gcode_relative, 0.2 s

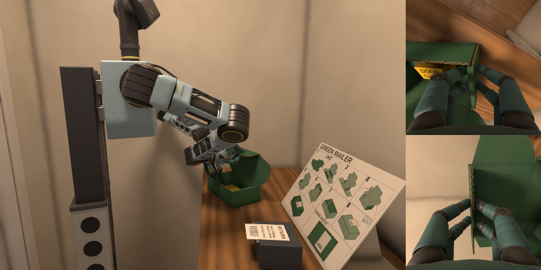R 484 43 983, 99 14 -7, -7 0 -100, 0, tips 19 -10 131, 19 4 131, -19 5 130, -19 -9 131. L 419 162 839, 28 -13 -95, -9 98 -16, 5, tips 19 11 131, 19 -10 131, -19 -10 131, -19 11 131. Base. Camera 19 -887 1260, 30 94 -19, 95 -31 -1

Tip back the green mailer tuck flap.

T1 G91 G1 X8.9 Y0.8 Z-16.3 A1.4 B-9.4 C0.2 S0.0
T2 G91 G1 X0.0 Y0.0 Z0.0 A0.0 B0.0 C0.0 S0.0
